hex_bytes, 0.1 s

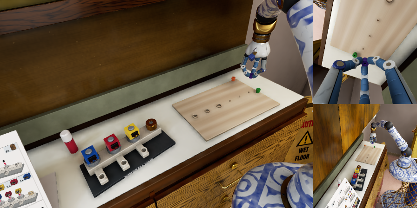R 377 453 740, 0 100 1, -40 -1 92, 12, tips 0 -14 146, 12 7 146, -12 6 146. Base. Camera 562, -6 62 78, 100 9 0

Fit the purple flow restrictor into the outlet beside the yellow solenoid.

90B7D27E77F97FB7D4FF7800800800800800800800800800800800800
